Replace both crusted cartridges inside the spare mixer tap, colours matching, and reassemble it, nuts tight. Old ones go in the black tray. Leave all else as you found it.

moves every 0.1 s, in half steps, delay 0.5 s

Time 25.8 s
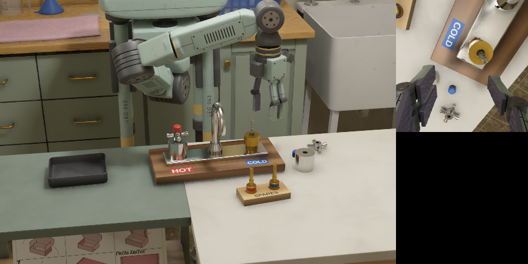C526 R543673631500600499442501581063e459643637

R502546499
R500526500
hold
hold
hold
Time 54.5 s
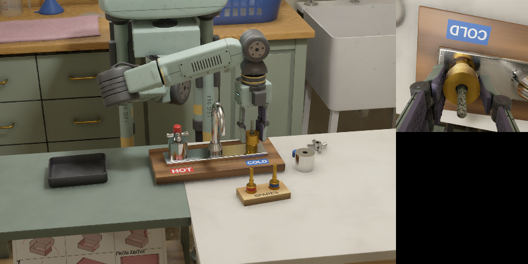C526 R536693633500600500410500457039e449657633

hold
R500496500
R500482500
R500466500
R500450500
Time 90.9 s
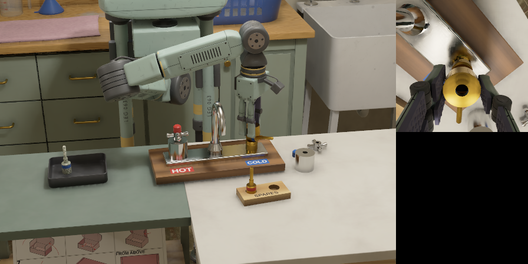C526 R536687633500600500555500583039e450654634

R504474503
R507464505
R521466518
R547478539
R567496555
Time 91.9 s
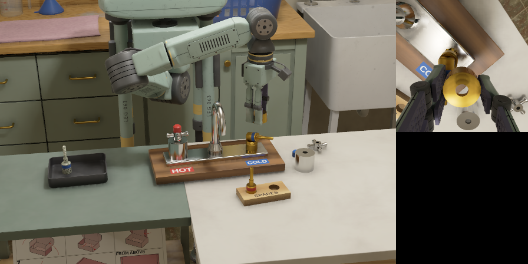C526 R543680639500600500555500583039e455648635

R526590520e530568466
R511578508
R502558504
R498536501
R499518498
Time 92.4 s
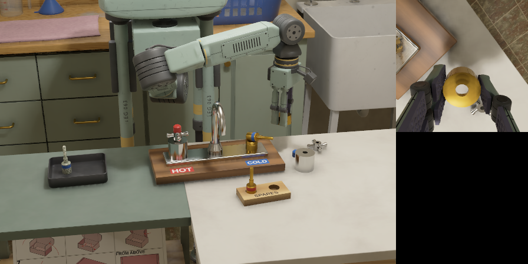C526 R560691653499600499555501583039e473646633

hold
hold
hold
R500500500500500500511
hold
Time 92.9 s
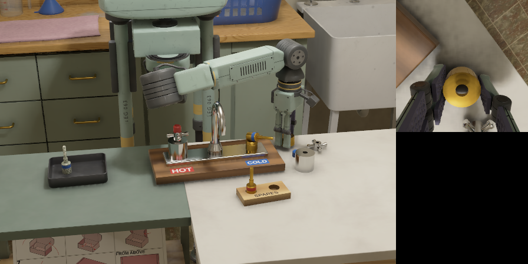C526 R562707655500600500555500583039e477657628

R500502500
hold
hold
hold
hold
hold
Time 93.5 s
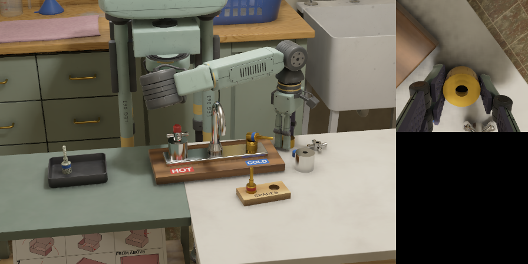C526 R562707655500600500555500583043e477657628

R500494500
R500482500e500486500
R500466500e500470500
R500452500e500458500
R500450500e498454501
R500456500e500456500
R500458500e500456500
R500458500e500458500
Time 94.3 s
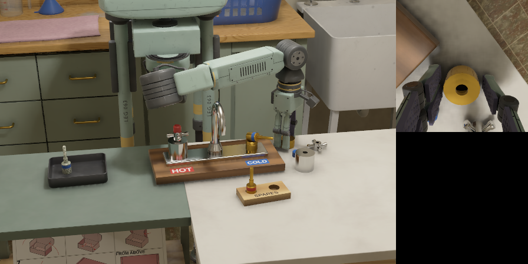C526 R562706655500600500555500583050e477656628

R500464500e499462498
R500478500e499470498
hold
hold
hold
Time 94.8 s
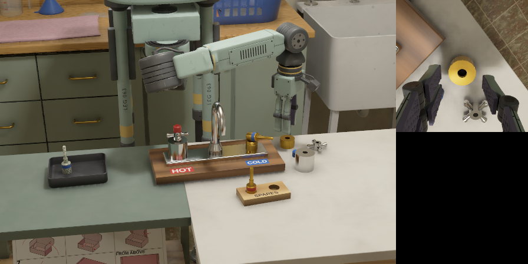C526 R562694655500600500555500583050e477645628

hold
hold
R487480475508500512480
R473462449517502525500
R466452434521504532500
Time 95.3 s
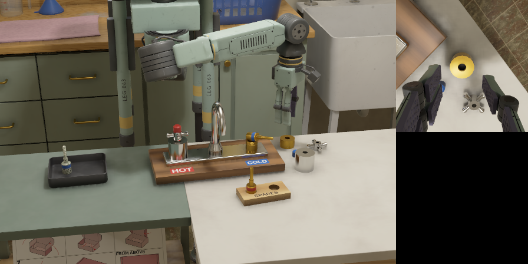C526 R562689655500600500555500583050e477639628

R467456436520504530500
R469470440519504528500
R471490443519504528500e521498501
R472502447516504527500e522472511
R473500449516504526500e525442526
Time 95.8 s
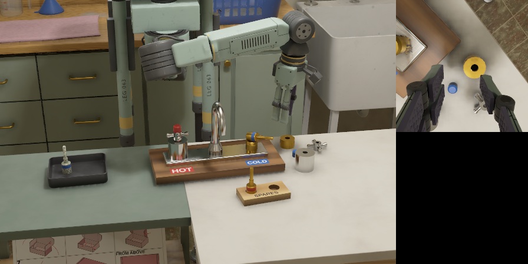C526 R559683648489599508556500583040e477638628

R471498448516502526500e534426539
R475502452516502523500e544430542
R483524466e529468521
R493548486e506518490
R497556499498500501500e493538479
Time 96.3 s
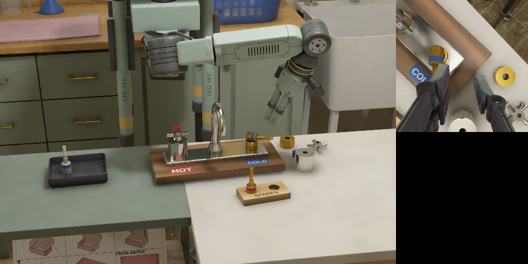C526 R551679633466590526559500581030e482636629

R500546500
R502530499
R500518500
hold
R500502500
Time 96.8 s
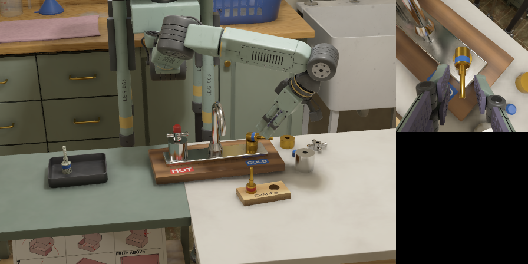C526 R546685625455583534560499580030e489626634

hold
hold
R500500500500500500470
hold
hold
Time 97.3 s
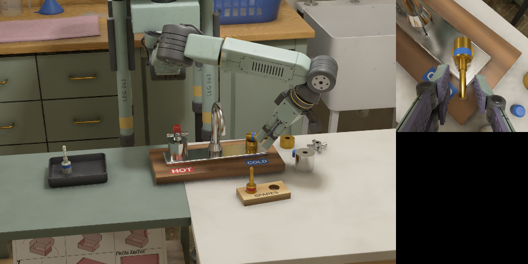C526 R546691625455583534560500580030e488630632

hold
hold
hold
hold
hold
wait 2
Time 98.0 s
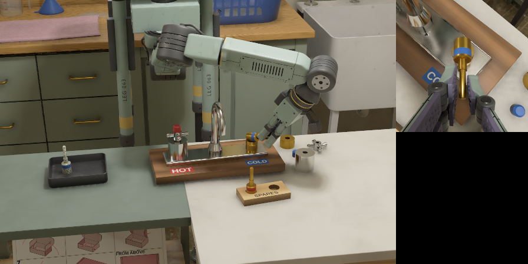C526 R546691625455583534560500580008e488630632

R500496500
R500488500
R500476500
R500462500
R504464495497502495500
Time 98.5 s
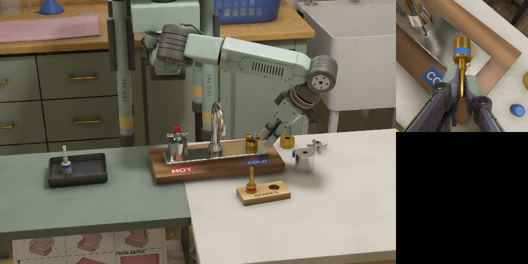C526 R547691625455583534561500580007e488630632

R511478487489508483500
R518492479481512476500e462494500
R520500478477512473500e455508492
R520504478477512473500e453516488
R518504479477512473500e454518490
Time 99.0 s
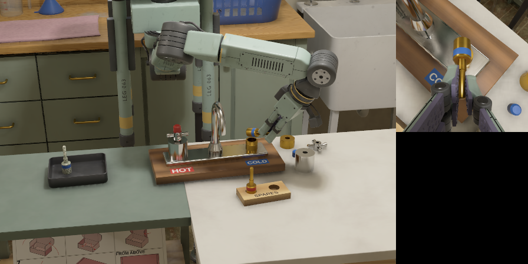C526 R547685625455583534561500580007e488627633

R520504478475514474500e454522490
R520504478475514474500e459524490
R520504478475512474500e460526489
R520506478475512477500e463530490
R520506478475512477500e468532490
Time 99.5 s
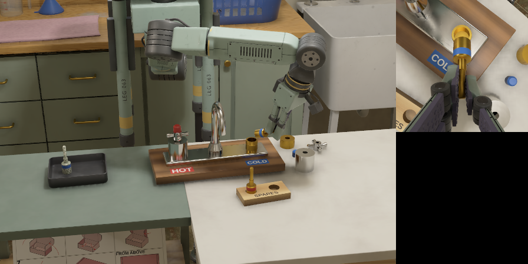C526 R551684620475594523567500574007e479628632

R520506478473512478500e469526493
R520504478473514478500
R520504478473514478500e473508500
R520506478471512479500e478522496
R520506478472512481500e483526493
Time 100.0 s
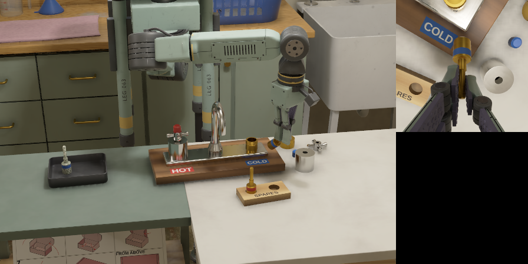C526 R556685615498600502576500565007e469634630

R520506478472512481500e490512498
R521504480470512482500e490498503
R521506480468512483500
R520506478468512483500
R520506478469512484500
